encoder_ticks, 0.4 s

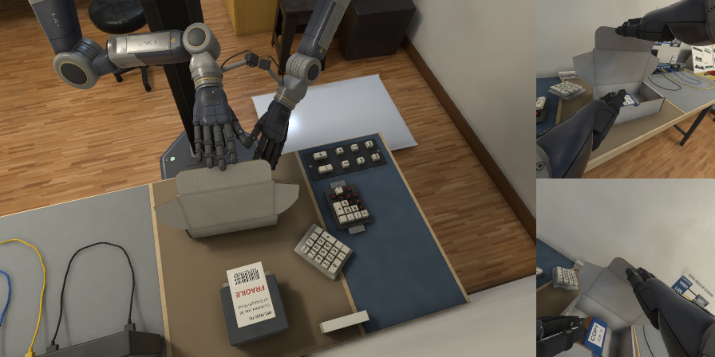R joints -2 11 -69 95 -53 -81 76, 419 55 169, 49 -3 -87, 87 -6 49, 35, tips 54 104 74, 27 150 88, 4 160 93, -18 152 88, -39 120 89. L joints 88 56 -145 95 12 8 76, 338 116 62, -5 -69 -73, -98 17 -10, 30, tips 56 -104 74, 27 -144 97, 4 -153 102, -17 -146 96, -39 -121 88. Torso joints 700. Base. Camera 812 36 768, -45 13 -88, 26 97 2
2028,2178,1263,3131,1440,1126,2915,35,54,104,74,27,150,88,4,160,93,-18,152,88,-39,120,89,3045,2688,394,3132,2190,2142,2909,30,56,-104,74,27,-144,97,4,-153,102,-17,-146,96,-39,-121,88,700,0,0,2048

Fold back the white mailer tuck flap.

2039,2211,1294,3036,1500,1200,2946,27,56,104,74,27,141,100,5,150,106,-18,142,100,-40,122,86,3044,2690,394,3134,2193,2139,2913,30,56,-103,75,27,-144,97,4,-153,102,-21,-142,99,-39,-122,86,699,0,0,2048
